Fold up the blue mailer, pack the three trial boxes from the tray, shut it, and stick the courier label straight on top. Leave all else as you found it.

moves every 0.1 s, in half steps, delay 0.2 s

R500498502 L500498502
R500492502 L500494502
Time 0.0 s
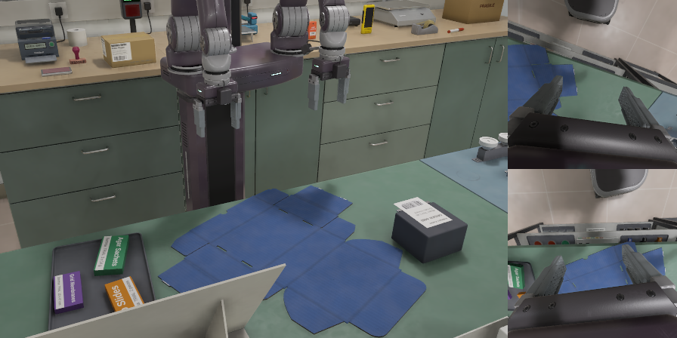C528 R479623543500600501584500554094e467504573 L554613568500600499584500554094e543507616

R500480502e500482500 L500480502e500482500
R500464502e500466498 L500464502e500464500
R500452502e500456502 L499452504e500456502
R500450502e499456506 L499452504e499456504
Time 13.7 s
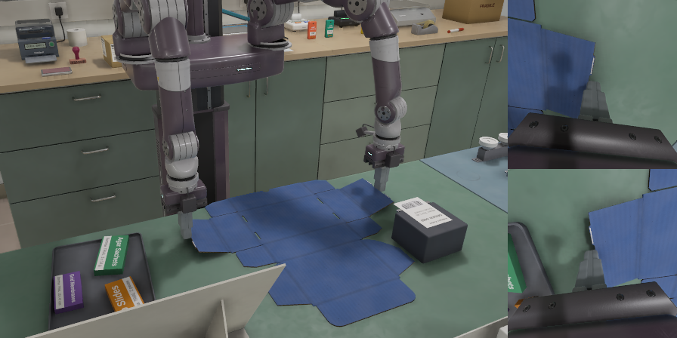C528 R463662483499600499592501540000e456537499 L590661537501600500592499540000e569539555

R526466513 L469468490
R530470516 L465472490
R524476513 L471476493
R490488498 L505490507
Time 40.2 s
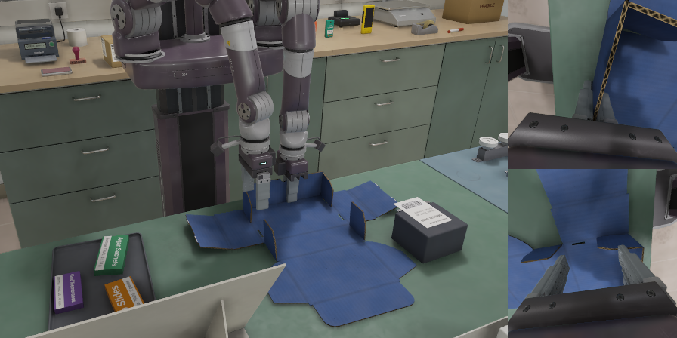C528 R505648494500600501464500593082e481529516 L528667529500600499535499407007e526540534

R530500416
R527506422
R515504452
R505500485
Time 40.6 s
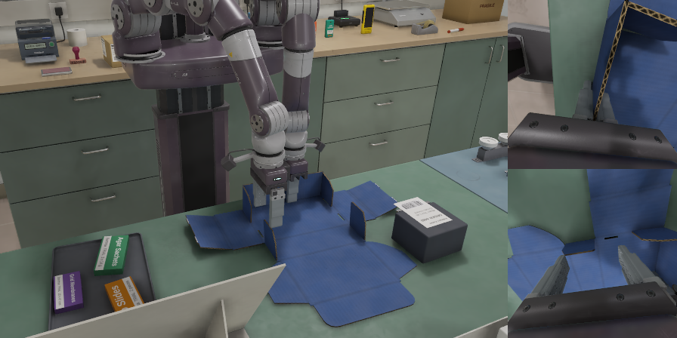C528 R511648476500600501464499593082e480539510 L528667529500600499535499407007e526540534

hold
hold
hold
hold
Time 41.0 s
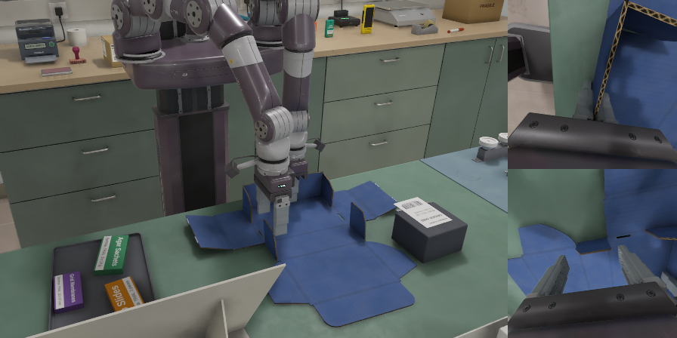C528 R512648474501600500464500593082e479540509 L528667529500600499536499407007e526540534

L499500504
hold
hold
R496534501500500502500 L499508504
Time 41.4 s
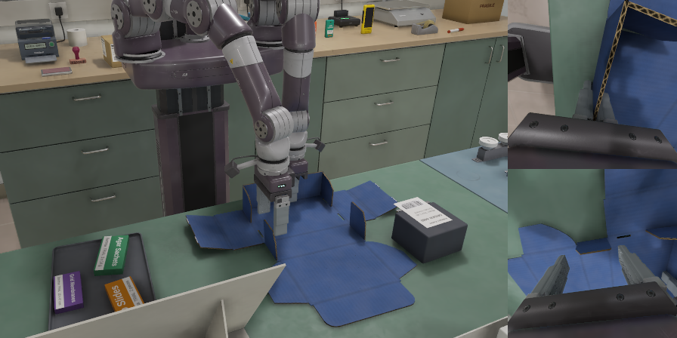C528 R512648473501600500464500593082e479540509 L528667529500600499536499407007e526540534

R492566501500502502500 L499514504
R494564501
R497542504 L501514504
R496516509
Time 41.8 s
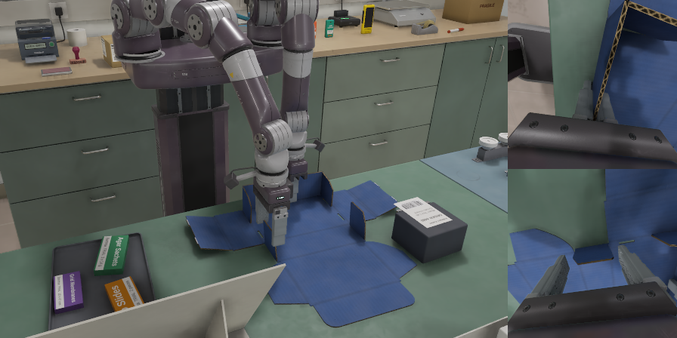C528 R511658473500600500465500594082e480550508 L528668529501600499536499407007e526541534

R495498515
R495484515
R492476519
R491472525
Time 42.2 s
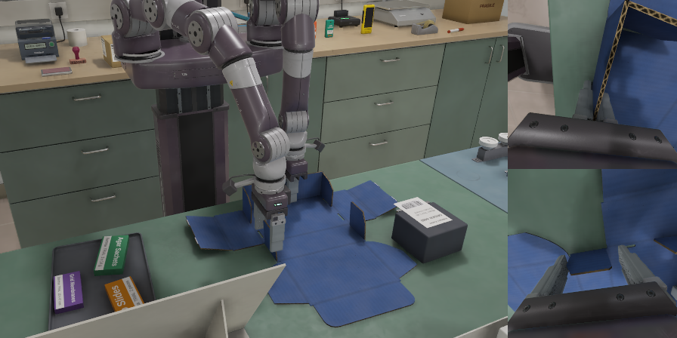C528 R510659475500600499465501594083e480549509 L528668529500600499536499407007e526541534

R488472532
R485474540
R483478546
R481484547
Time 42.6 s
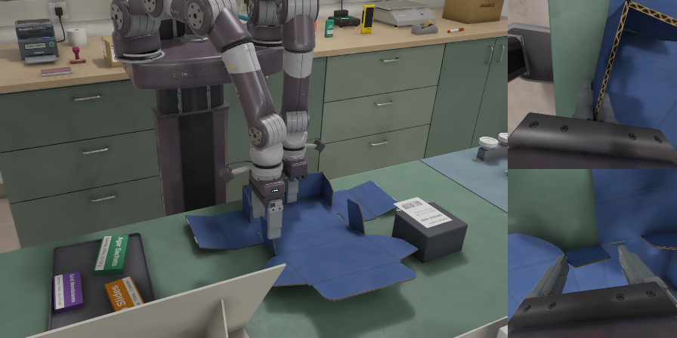C528 R509653480501600498465502594083e480539511 L528668529500600499535499406007e527541534

R481490549
R480496551
R481502549
R481510545
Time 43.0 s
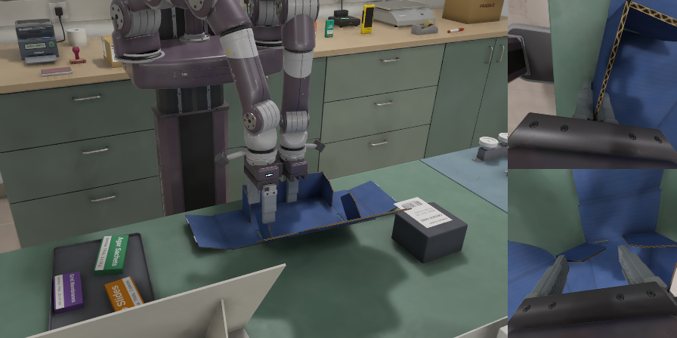C528 R506649489501600498465503594083e480531515 L528668529500600499535499406007e527541534

R482514541
R483518538
R486520530
R487520526
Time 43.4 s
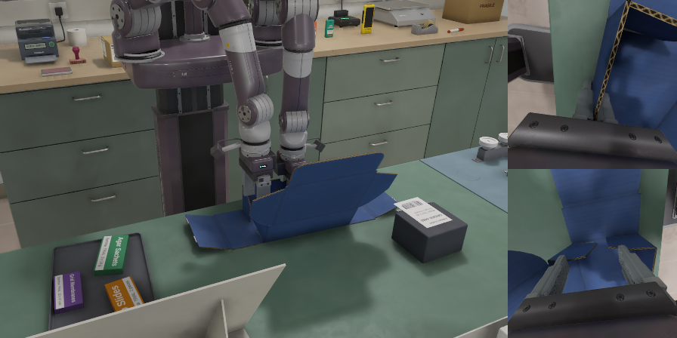C528 R503649497501600497465503594082e481529517 L528668529500600499535499406007e527541534

R490518523
R494516513
R497512506
hold
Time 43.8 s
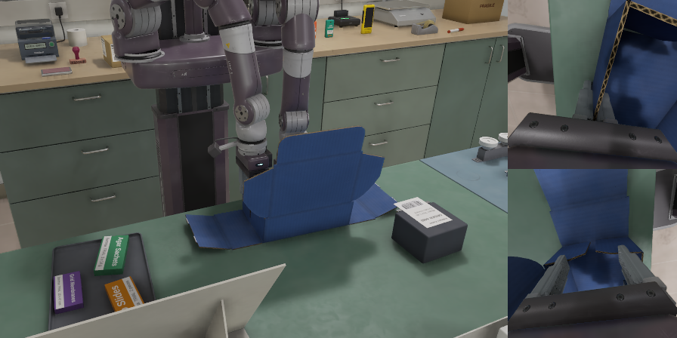C528 R501650501501600498465502594082e481529519 L528668529500600499535499406007e527541534

hold
L500500498500500500500
hold
hold
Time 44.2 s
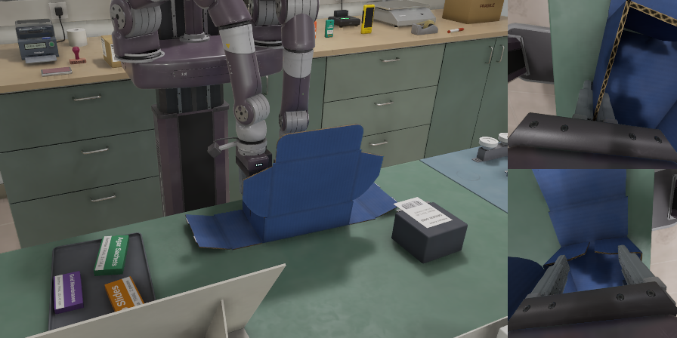C528 R501650501500600498465502594082e481529519 L528668529500600499534499406007e527541534

hold
L500500500500500500500
hold
hold
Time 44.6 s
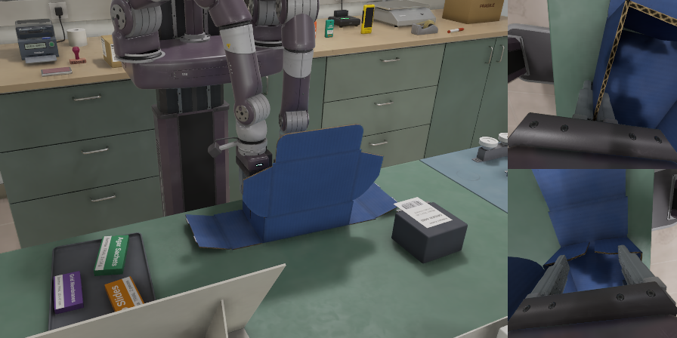C528 R501650501500600498465502594082e481529519 L528668529500600498534498406007e526541534

hold
R498514500504498501482 L498500500500500500540
R498516498 L500492500502498500540
R498516498 L504460503504496501540
L508426503502496500512
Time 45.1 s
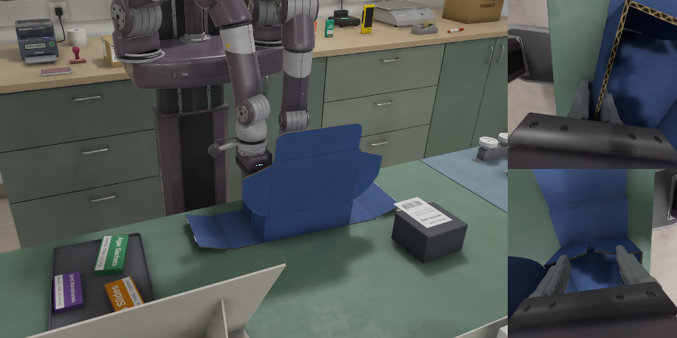C528 R501651501500600499465501594064e481529518 L528667529500600499534499406046e526540534

L513412504500496500500
Re501512494 L522412502502492500500e512420545
Re503512494 L544434502502480500500e527442550
L568460504502468500500
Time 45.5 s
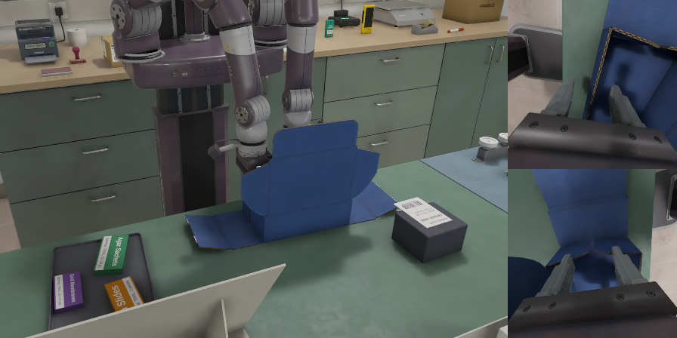C528 R501651500500600499465501594064e481529518 L531649530500600499538499408058e528523541

L588480508502454500500
L600494510502446500500
L603504515500438500500
L600508520500434498500
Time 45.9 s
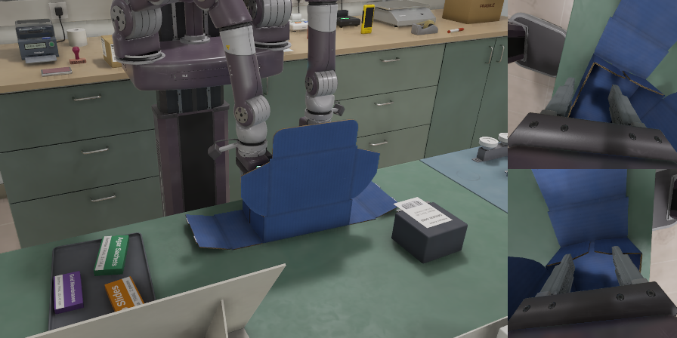C528 R501651500500600499465501593064e481529518 L549644531499600500565500424058e541519548

L597510524502432498500
L595512526502432498500
L596516530503432496500
L596520532507432497500
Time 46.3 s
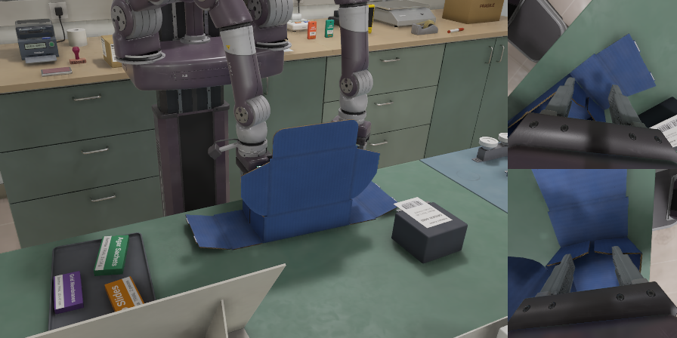C528 R501651500500600499465501594064e481529518 L570646536499600500593501464058e556523554

L591526535511436498500
L588532539514440499500
L581538537516448499500
L569544533514456501500
